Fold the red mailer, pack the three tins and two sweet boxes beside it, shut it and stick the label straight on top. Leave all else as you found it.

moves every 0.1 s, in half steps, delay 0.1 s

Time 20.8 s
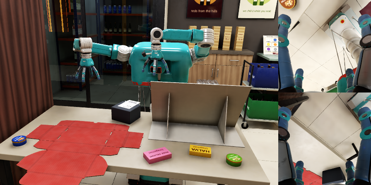C518 R420591603500600500599500486126t500427623i572500623m500572623r428500623e395549670 L524576585501600500401501516126t500573623i573500623m500427623r427500623e596528593

R501498503 L501498503
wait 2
R500498500e500494500 L500498500e501496498
Re499488502 Le501490498
Re499484502 Le501488498
R501500503e499484502 L501500503e501488498
Re499482502 Le501486498
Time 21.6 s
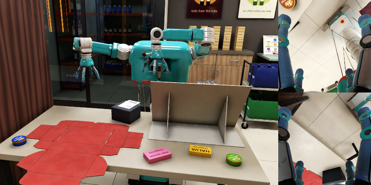C518 R420591603500600500599500486126t500427623i572500623m500572623r428500623e394546670 L524576585500600500401500516126t500573623i573500623m500427623r427500623e596525593

Re499480502 Le501484498
Re499476502 Le499482497
Re499474502 L500500500e499482497
Re499474502 Le499480497
R501500503e499474502 Le499480497
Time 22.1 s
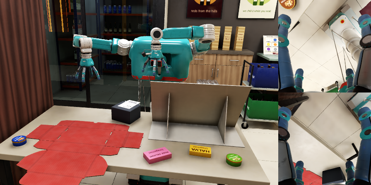C518 R420592603500600500599500486126t500427623i572500623m500572623r428500623e394540670 L524576585501600500401501516126t500573623i573500623m500427623r427500623e596520592

Re500474500 Le499478497
Re500474500 Le499480497
Re500476500 Le499480497
Re500478500 Le499482497
Re501478498 Le498480499
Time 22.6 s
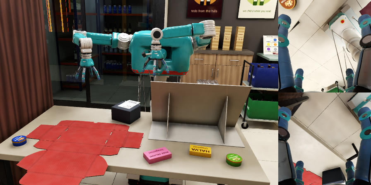C518 R421592603500600500599500486126t500427623i572500623m500572623r428500623e394533670 L524576585500600500401500516126t500573623i573500623m500427623r427500623e596514592

R499496502e501480498 Le497484498
Re501480498 Le498484496
Re501476498 Le497480498
Re502478497 Le497480498
Re502478497 L502496501e497482498
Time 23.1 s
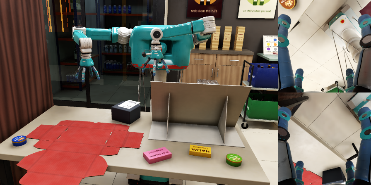C518 R420592603500600501599500486126t500427623i572500623m500572623r428500623e394527670 L524576585500600500401500516126t500573623i573500623m500427623r427500623e595509591

Re502480497 Le497484498
Re501486498 Le497488498
hold
R501496503e501492498 L499496502e497494501
Re501492498 Le497494501
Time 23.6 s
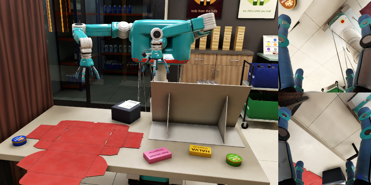C518 R420592603500600500599500486126t500427623i572500623m500572623r428500623e395523669 L524576585500600500401500516126t500573623i573500623m500427623r427500623e595506591

hold
hold
hold
hold
hold
L500496507502500501500
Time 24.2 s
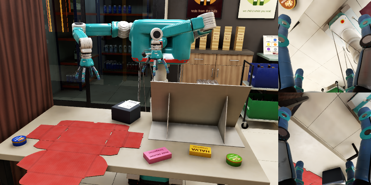C518 R420591603500600500599500486126t500427623i572500623m500572623r428500623e395522669 L524576585500600500401500516126t500573623i573500623m500427623r427500623e595505591

L497498512505500503500
L493500522508498505500e500496500
L491498530514498508500e502488501
L487496539519498512500e504492500
L487496548525498513500e507496500
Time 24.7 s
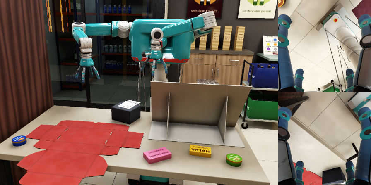C518 R420591603500600500599500486126t500427623i572500623m500572623r428500623e395522669 L522576592494599511401492514126t500573623i573500623m500427623r427500623e596504591

L483492553527496514500e507496500
L479488557529492518500e510496499
L476482561532490520500e512490500
L476476561537486520500e512490500
L472472560538482522500e512492500
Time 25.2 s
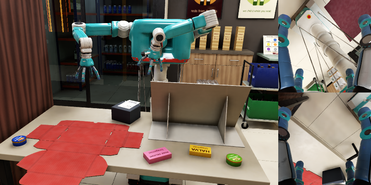C518 R420591603500600500599500486126t500427623i572500623m500572623r428500623e395522669 L517574606478591535403476504126t500573623i573500623m500427623r427500623e597502591

L469468554538476522500e514494500
L468462548538470522500e516492501
L468458537539466520500e516492501
L466458524539462517500e516490501
L468460510535456515500e518486502
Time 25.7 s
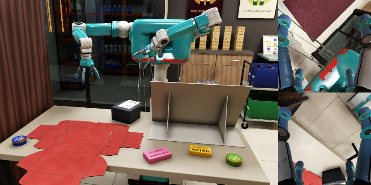C518 R420591603500600500599500486126t500427623i572500623m500572623r428500623e395522669 L507564619450567554414463466126t500573623i573500623m500427623r427500623e601500591

L472468496534450509500e518490502
L476474482535446505500e518492502
L482484468531442500500e518490502
L493498458528440494500e518490502
L506510452525440490500e517488503
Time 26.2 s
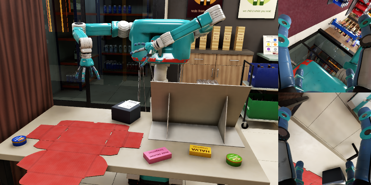C518 R420591603500600500599500486126t500427623i572500623m500572623r428500623e395522669 L500557613420549535450479416126t500573623i573500623m500427623r427500623e606496592

L518522448522438483500
L532534449522440476500
L545542455521444470500e517488503
L559550459518446467500e514490504
L571554469519448462500e514490504
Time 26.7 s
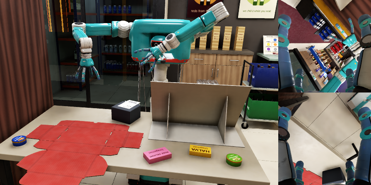C518 R420591603500600500599500486126t500427623i572500623m500572623r428500623e395522669 L510568598424565501501503400126t500573623i573500623m500427623r427500623e611493593

L577554482519454462500e512492503
L582550492517460461500e511488505
L589546501518462459500e508488505
L587538512518468459500e508490505
L583532518517474461500e507490504
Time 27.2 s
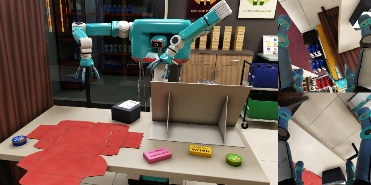C518 R420591603500600500599500486126t500427623i572500623m500572623r428500623e395522669 L534583596455589491542511410126t500573623i573500623m500427623r427500623e615490594

L578526522515476465500e505494503
L570520524515480469500e506496501
L562514525514484473500e505496503
L552508523512488477500e503496502
L541504521510490480500e502498501
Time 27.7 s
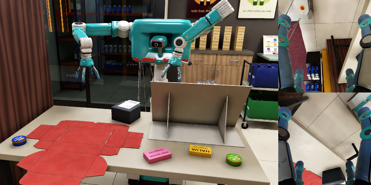C518 R420591603500600500599500486126t500427623i572500623m500572623r428500623e395522669 L553589602483599498560508420126t500573623i573500623m500427623r427500623e617488595

L532502517507494485500
L519500512504496490500
L508498505503498495500
hold
hold
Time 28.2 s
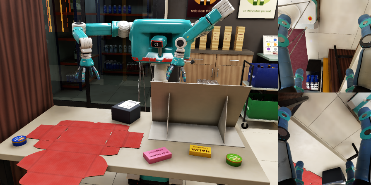C518 R420591603500600500599500486126t500427623i572500623m500572623r428500623e395522669 L558589605492600502563507423126t500573623i573500623m500427623r427500623e617488595

hold
hold
hold
L500496504
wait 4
R508498498499498497500
R520502494495494492500
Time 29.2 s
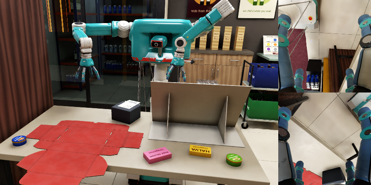C518 R421591603500600500599500486126t500427623i572500623m500572623r428500623e395522669 L558589605491600502563507423126t500573623i573500623m500427623r427500623e617488595

R535504486491488488500
R548506480490484482500
R562506475487480475500
R576506472483476471500
R590502469478474467500
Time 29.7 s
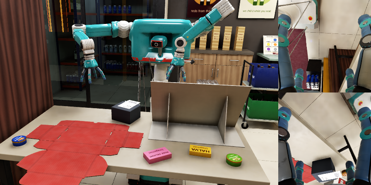C518 R434593597518598492598482501126t500427623i572500623m500572623r428500623e396527666 L558589605491600502563507423126t500573623i573500623m500427623r427500623e617488595

R601494466474474463500e509528482
R610486463469474459500e510528480
R614476460464476456500e513540482 L500496500
R617466460460478454500e515546483
R616454457454482453500e518548483
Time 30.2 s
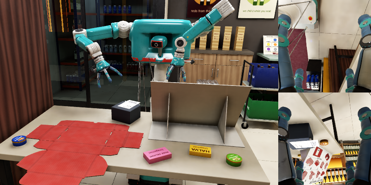C518 R464590587556579476581452533126t500427623i572500623m500572623r428500623e399537661 L558589605491600502563507423126t500573623i573500623m500427623r427500623e617488595

R612442456450488452500e519550484
R600428454448496451500e523554486
R586420452447506453500e526558488
R567416450446516455500e530560490
R546416449448526458500e534562491
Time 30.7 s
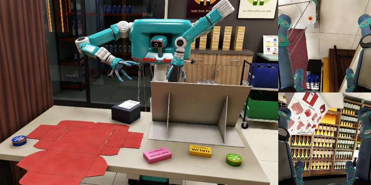C518 R493571573583529452556445563126t500427623i572500623m500572623r428500623e406552657 L558589605491600502563507423126t500573623i573500623m500427623r427500623e617488595

R522420445452536463500e538562493
R502428444457546471500
R483444445466556479500e548562495
R468460449476562482500e552564497
R456484454490566489500e556562497
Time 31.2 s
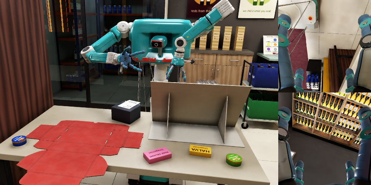C518 R494551557557482420567453558126t500427623i572500623m500572623r428500623e417568655 L558589605491600502563507423126t500573623i573500623m500427623r427500623e617488595

R449506461503566499500e558558498
R448524470515562507500e559552499
R453540480523556512500e560546498
R464550489532548517500e560540498
R473554498538538522500e561534496
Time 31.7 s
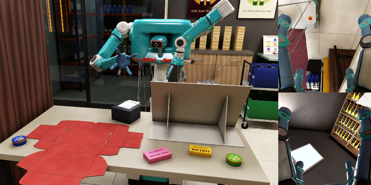C518 R480557547505493400589454508126t500427623i572500623m500572623r428500623e433581654 L558589605491600502563507423126t500573623i573500623m500427623r427500623e617488595

R484560507545530523500e560530498
R493564515549520523500e559526496
R502562523550512522500e554522496
R511562528550504522500e553520498
R518558532549496519500e550516498
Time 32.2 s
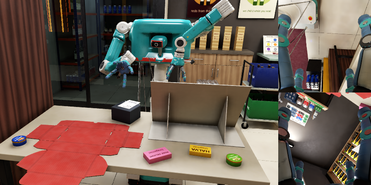C518 R477576550482534408594479474126t500427623i572500623m500572623r428500623e449588653 L558589605491600502563507423126t500573623i573500623m500427623r427500623e617488595

R522554537549492516500e548514499
R525546539545488514500e545510500
R528540539542484512500e542508500
R529532537537482509500e535506501
R528528534532482506500e531506500
